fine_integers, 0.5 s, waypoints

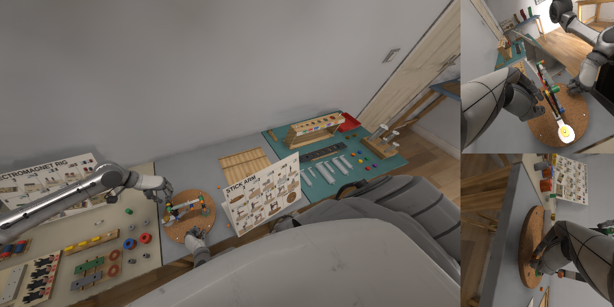R 328 36 33, 53 -48 -70, 67 75 0, 2, tips 16 38 134, 17 64 136, 7 48 72, -11 45 64. L 467 131 214, -21 1 -98, 6 100 0, 11, tips 16 -37 134, 25 -64 136, 7 -64 135, -11 -65 131. Base. Head -24 52. Camera 123 -29 857, 56 -25 -79, -41 -91 0
32804,3552,3327,8461,22212,-3568,177,1645,3777,13411,1695,6362,13573,683,4786,7250,-1083,4484,6413,46681,13058,21398,-915,-29288,-47,1072,1633,-3716,13429,2486,-6408,13572,666,-6410,13528,-1120,-6484,13136,0,0,0,-4203,9077

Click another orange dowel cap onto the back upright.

32113,3935,2837,9576,21959,-3972,54,1745,4277,13311,1785,5780,13390,672,4755,7287,-1083,4486,6499,46688,13041,21396,-913,-29286,-62,1102,1673,-3707,13434,2487,-6402,13572,694,-6424,13496,-1121,-6521,13140,7,-5,-4,-4210,9080
